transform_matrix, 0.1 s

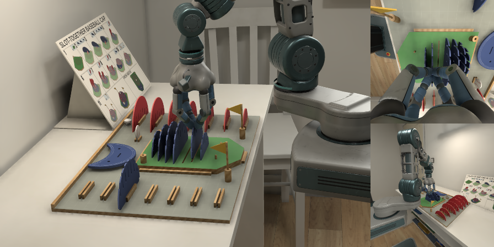R 429 82 867, 1 -5 -100, 83 -55 4, 4, tips 0 -11 157, 12 0 157, 0 12 157, -12 0 157. Base. Camera -162 1407 1426, 39 -84 -36, -91 -41 -5
matrix: 0.551 0.835 0.009 0.429 0.834 -0.550 -0.052 0.082 -0.038 0.036 -0.999 0.867; gripper: 0.004; thumb: 0.000 -0.011 0.157; index: 0.012 0.000 0.157; middle: 0.000 0.012 0.157; ring: -0.012 0.000 0.157
base: 0.000 0.000 0.000

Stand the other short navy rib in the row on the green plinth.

matrix: 0.551 0.835 0.009 0.429 0.834 -0.550 -0.052 0.082 -0.038 0.036 -0.999 0.866; gripper: 0.000; thumb: 0.000 -0.001 0.151; index: -0.006 0.000 0.147; middle: 0.000 -0.005 0.147; ring: 0.005 0.000 0.147
